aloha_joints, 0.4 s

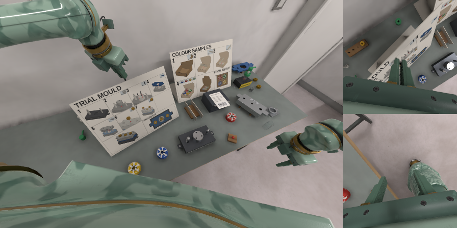R joints 91 77 -120 115 -126 72 -84, 339 -395 93, -1 0 -100, -96 -28 1, 63. L joints 110 63 -99 120 114 -94 74, 457 271 320, 30 -5 -95, -21 -98 -1, 5. Torso joints 390. Base. Camera 118 14 615, 55 11 -83, 19 -98 0
[1.915, 1.099, -1.720, 2.094, 1.986, -1.647, 1.289, 0.04, 1.586, 1.353, -2.089, 2.013, -2.200, 1.254, -1.462, 0.57, 0.390, 0.000, 0.000, 0.000]

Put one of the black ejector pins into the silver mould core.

[1.897, 0.884, -1.784, 2.229, 1.871, -1.590, 1.625, 0.00, 1.595, 1.360, -2.086, 2.022, -2.201, 1.266, -1.467, 0.57, 0.387, 0.000, 0.000, 0.000]
